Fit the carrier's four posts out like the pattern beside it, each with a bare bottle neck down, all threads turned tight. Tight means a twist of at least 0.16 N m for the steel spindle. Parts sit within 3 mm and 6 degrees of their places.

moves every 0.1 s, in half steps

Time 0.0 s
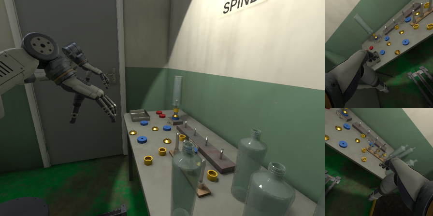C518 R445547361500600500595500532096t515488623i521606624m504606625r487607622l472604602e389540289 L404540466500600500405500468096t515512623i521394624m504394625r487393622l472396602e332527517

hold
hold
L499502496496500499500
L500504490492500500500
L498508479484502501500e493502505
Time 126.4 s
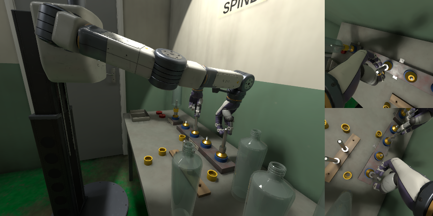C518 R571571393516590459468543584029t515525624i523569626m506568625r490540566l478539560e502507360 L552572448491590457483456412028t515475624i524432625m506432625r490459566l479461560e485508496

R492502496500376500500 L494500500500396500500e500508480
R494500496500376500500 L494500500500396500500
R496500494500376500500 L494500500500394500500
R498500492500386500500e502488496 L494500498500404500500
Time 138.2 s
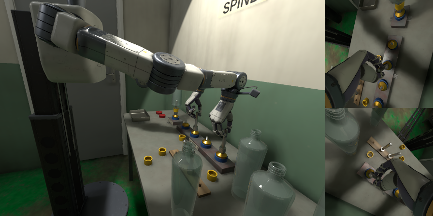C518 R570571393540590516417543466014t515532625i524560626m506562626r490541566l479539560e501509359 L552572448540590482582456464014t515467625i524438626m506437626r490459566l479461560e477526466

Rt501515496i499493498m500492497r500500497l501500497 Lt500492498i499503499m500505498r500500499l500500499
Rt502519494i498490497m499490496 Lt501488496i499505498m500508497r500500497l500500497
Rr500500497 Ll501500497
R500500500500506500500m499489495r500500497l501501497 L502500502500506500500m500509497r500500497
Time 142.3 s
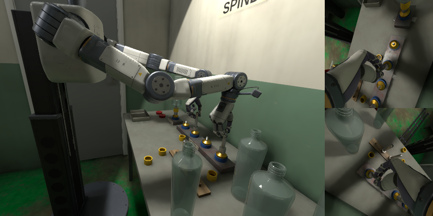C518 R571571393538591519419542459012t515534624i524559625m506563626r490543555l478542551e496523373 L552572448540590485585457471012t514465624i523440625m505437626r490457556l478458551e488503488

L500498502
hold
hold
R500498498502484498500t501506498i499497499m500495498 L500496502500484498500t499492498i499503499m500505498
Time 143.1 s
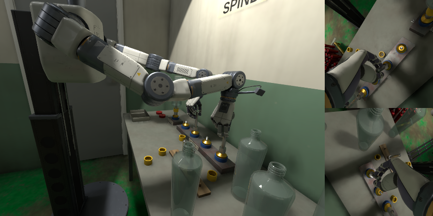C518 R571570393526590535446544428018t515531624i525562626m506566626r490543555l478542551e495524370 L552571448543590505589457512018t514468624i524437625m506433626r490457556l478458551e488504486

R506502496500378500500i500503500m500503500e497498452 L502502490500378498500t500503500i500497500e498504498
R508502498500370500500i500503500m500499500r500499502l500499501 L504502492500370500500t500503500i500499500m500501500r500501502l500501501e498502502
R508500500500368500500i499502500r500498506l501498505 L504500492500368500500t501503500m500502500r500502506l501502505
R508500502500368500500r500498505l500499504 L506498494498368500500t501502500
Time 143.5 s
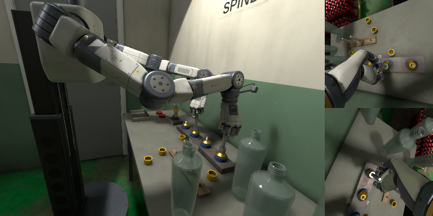C518 R571571393492590543517544412023t515528624i524566626m506566626r490542559l478540554e495523361 L552572448525590536552456574023t514472624i524435625m506433626r490459559l478460554e488505486

R508500502500368500500r500497505l500499503 L508500496500368500500l500501503
R506500504500370500500r500498504l500500502 L508500498500370500500r500501504l500500503
R506500506500370500500 L508502500500370500500r500500502l500500502e497504528
R504498508500368500500r500500502 L508500502500368498500r500500502e497500536
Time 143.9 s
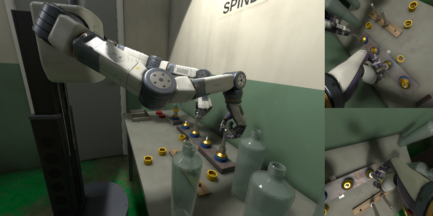C518 R571571393462590522577544454023t515528624i524566626m506566626r490539564l478540556e495521356 L553572448490590543479456587023t515472624i524435625m506433626r490460564l478460557e487506490

R502498508500368500500r500500502l500500502 L508500504500368498500r500500502l501500501
R500500508500370500500 L506500504500370500500
R500500508500370500500r500501501 L506500506498370500500l500500501
R498502508500370500500r500501501l501500501 L504498506500368500500l500501501
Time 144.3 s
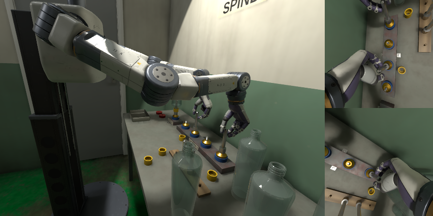C518 R571571393457590491588544518023t515528624i524566626m506566626r490539565l478540558e497518356 L553572448464590525426456551023t515472624i524435625m506433626r490460565l479460558e486507495

R496500508502370498500l501499502 L502500508500368500500e498500520
R494500506502370500500l501500501 L500500508500368500500
R492500504500368500500l500500501e514478516 L500500508500370500500
R494498502500368500500e514474520 L498500506500368500500
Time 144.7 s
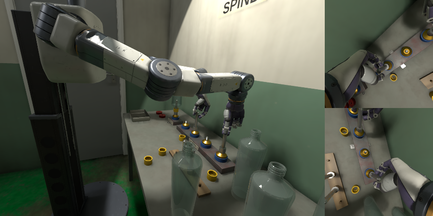C518 R571571393482590460537544582023t515528624i524566626m506566626r490540566l479539559e499514359 L553572448459590485415456469023t515472624i524435625m506433626r490460566l478461559e485508498

R492500502500368500500 L496500508500368500500
R492500500502368500500 L494500506500368500500
R492500498500368500500 L494500504500368500500
R492498496500368500500 L494500502500368500500e500510474
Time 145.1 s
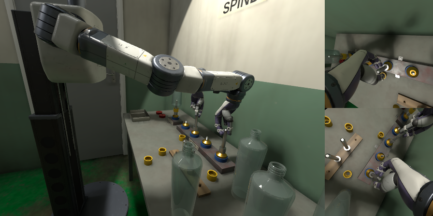C518 R571571393518590460463544582023t515528624i524566626m506566626r490540566l479539560e501511362 L553572448484590459467456416023t515472624i524435625m506433626r490460566l478461559e485510496

R494498496500368500500 L492500500500368502500
R494500492500370500500 L492500502500370502500
R496502492500376500500 L492500498500376502500
R498500492500404502500 L494500498502404500500
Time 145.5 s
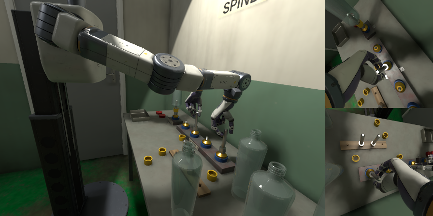C518 R571571393542590486415544528023t515528624i524566626m506566626r490540566l479539560e501510363 L552572448518590460539456419023t515472624i524435625m506433626r490460566l478461559e484513491

R498500496500436502500 L496502498502436500500e500502484
R500500498500458502500 L498500500500458500500
R500500500500464500500 L500500500500464500500
R500500500500466500500 L498498496500466500500e496512484
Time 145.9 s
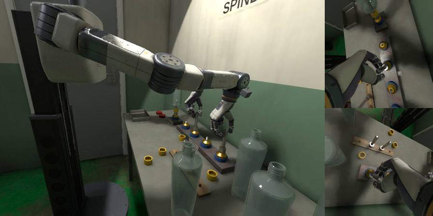C518 R571571393543590499410543502023t515528624i524566626m506566626r490540566l479539560e501510362 L552572448529590468561457434023t515472624i524435625m506433626r490460566l478461559e485513488

R500500498500466500500 L500498494500466500500e483534468
R500500496500466500500 L500498496500466498500e473556448
R502500496500464500500 L498500498500464500500e467560427
R500500496500460500500 L498502500500458500500e466550411
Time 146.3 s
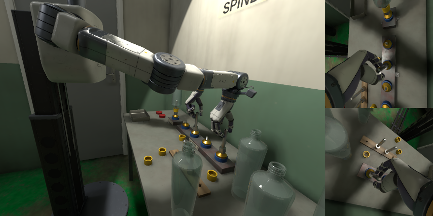C518 R571571393542590509412543482023t515528624i524566626m506566626r490540566l479539560e501509361 L553571448536590475574456450023t515472624i524435625m506433626r490460566l478461559e481521480

R500500498500456500500 L498502500500456500500e468532403
R500500498500468500500 L496504500502468500500
L498502500502484500500e489506464
L500500502
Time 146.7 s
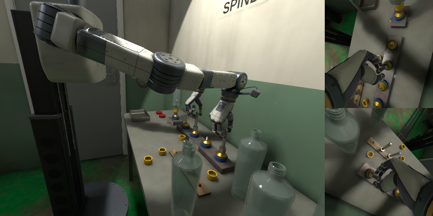C518 R571571393540590516416543466023t515528624i524566626m506566626r490540566l479539560e501509360 L552572448539590482583457464023t515472624i524435625m506433626r490460566l478461559e477525467

hold
R500498500500500500500
hold
hold
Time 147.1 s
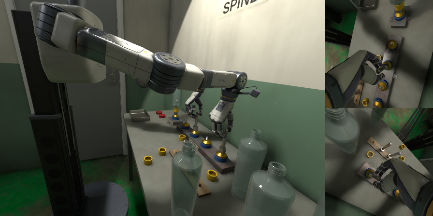C518 R571571393540590516416543466023t515528624i524566626m506566626r490540566l479539560e501509359 L552572448539590482582456464023t515472624i524435625m506433626r490460566l478461559e477526466

hold
hold
L502502500
hold
L500502500
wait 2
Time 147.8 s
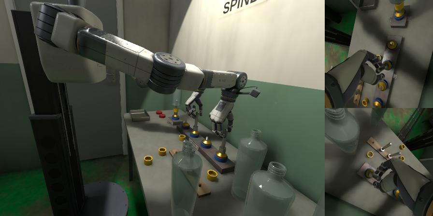C518 R571571393540590516416543466023t515528624i524566626m506566626r490540566l479539560e501509359 L552572448540590482582456464023t515472624i524435625m506433626r490460566l478461559e477526466

hold
Rt500505500i500494500m500494500 Lt500495500i500504500m501506499
hold
Rt500505500i500493500m500494500 Li500504500m500506500
Rt500505500i500493499m500499499 Lt500496500i500504500m500500499
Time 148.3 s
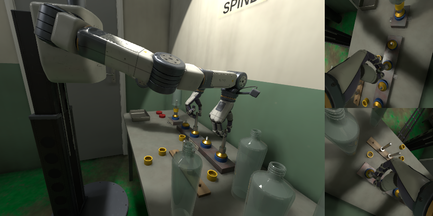C518 R570570393540590516416543466015t515532625i524561626m506562626r490540566l479539560e501509359 L552572448539590482582457464016t515468624i524438625m507436626r490460566l478461559e477526466

Rt501504499i499497499m500496498 Lt500501500i500504500m500500499
Rt501511497i499495498m500493497r500500498l500500498 Li500504500
Rt502513496i498495498m500492497r500500497 Lt501497499i500501499m500503499
Rt501512496i499494498l501500497 Lt501490497i499503498m499506498r500500498l501500499
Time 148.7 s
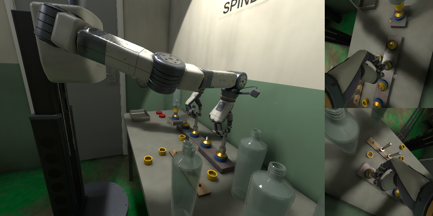C518 R570571393540590516416543466013t515533625i524559626m506562626r490540565l478539558e501509360 L552572448540590482582456464015t515468624i524441625m507436625r490460566l478461559e477526466

Rr500500497 Lt501489497r500500497l501500497
Rr500500497l501501498 Lt501489497i499504499m500507498
R502500502500514498500l500500498 L502500500500514500500t501489497m500508498r500500497e502500512
R502500504500546498500r500500497l500500498 L504500502500546498500r500500497l501499498e505502536
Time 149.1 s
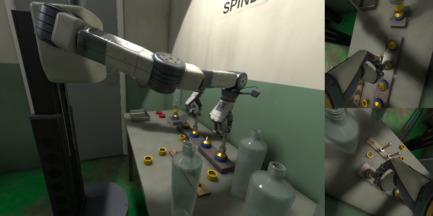C518 R570571393540590515416543468013t515533624i524559626m507562626r490540561l479540556e501509360 L552572448539590481582457462012t515466624i524441625m506436625r490460563l479461556e477526467

R502500506500582498500t501513496i498494498m499491496l500500498 L506500504500582498500t501488497i499505499m499509497l501499498e513498566
R502500508500612498500t502515495i498493497m499490496r500500497l500501498 L508500506500612498500t500487496i499506498m500509496r500500497l500499498e518488590
R504500508500626498500t502516494i498492497m499489495l500501498 L510500506500628500500t499486495i498507497m500511495l500500498e526468600
R504500508500632498500r500501498l500501498 L510500504500634500500r500499497l500500498e526456594
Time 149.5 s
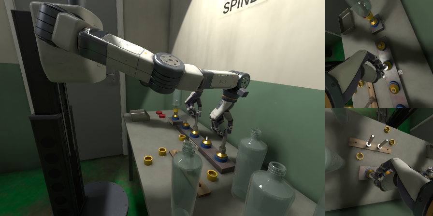C518 R570571393542590488413543524012t514534624i524559625m506562626r491540558l479541553e501510363 L552572448521590462544457421011t516465624i524442625m506436626r490460559l479460554e480523481

R506500508500634498500l500501498 L510500504498634500500i499506498l500499498e519462574
R508500506500636498500m500489496 L508500502498636500500r500499498e511474554
R510500504500636498500r499501499 L508500500498636500500
R510500502500634498500e496510480 L508500498500636500500t498485495i499505498m500509496r500499499l500499499
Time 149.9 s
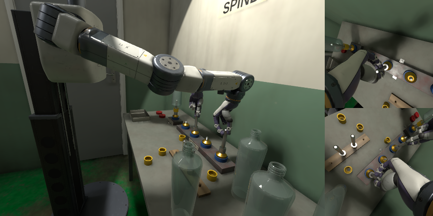C518 R571571393518590461462543582012t515534624i524559625m506562626r490541557l478542551e501511364 L553572448484590460469456416011t517466624i524442625m506437625r490459557l478459552e482517492

R510500500498634498500e492510474 L508500498500636500500
R510500498498636500500r500502499 L506500496498636498500
R510500496498634500500 L504500496498634500500t497485495r499499499
R508500494498634500500 L502498496498634500500
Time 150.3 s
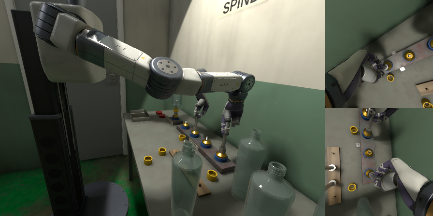C518 R571571393481590461538543582012t515533624i524559625m506562626r490543556l478542551e499514359 L553572447458590486416456469011t517466624i524442624m506437625r490458556l478458551e483515495

R506500494498634500500 L502500496500636500500
R504500492498634500500 L500500496498636500500
R502498492498634502500 L498498498498636500500t495485495i499504499r500499500e510482490
R502500492498636502500 L498498498498636500500
